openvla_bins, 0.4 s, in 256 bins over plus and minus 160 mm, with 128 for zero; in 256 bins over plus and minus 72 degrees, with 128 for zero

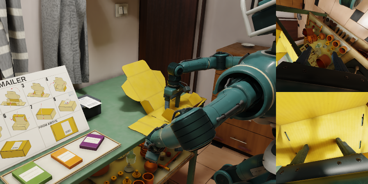R 175 84 1330, -2 92 38, -62 29 -73, 88. L 74 251 1079, 5 42 90, -39 84 -37, 66. Base. Camera 1359, 2 -92 -38

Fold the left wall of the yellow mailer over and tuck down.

128 128 128 128 128 128 205 108 113 138 128 128 128 152 128 128 128
